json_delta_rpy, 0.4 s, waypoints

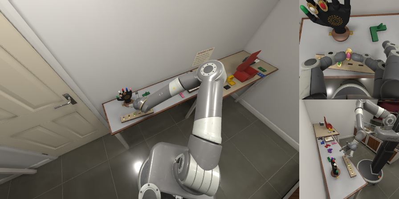R 499 384 159, 48 41 -78, 57 -82 -7, 12, tips 0 -20 159, 30 95 176, 0 15 160, -30 95 176. Camera 11 171 952, 57 12 -82, 20 -98 0

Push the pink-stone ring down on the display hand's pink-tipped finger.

{"arm": {"position": {"x": 31.4, "y": 24.1, "z": 49.1}, "rotation": {"roll": 15.4, "pitch": -20.2, "yaw": -2.6}, "grip": 0.00, "thumb": {"thumb_x": 0.0, "thumb_y": 13.5, "thumb_z": -8.7}, "index": {"index_x": 0.0, "index_y": 0.3, "index_z": -0.3}, "middle": {"middle_x": 0.0, "middle_y": -17.5, "middle_z": -9.5}, "ring": {"ring_x": 0.0, "ring_y": -0.4, "ring_z": 0.2}}}
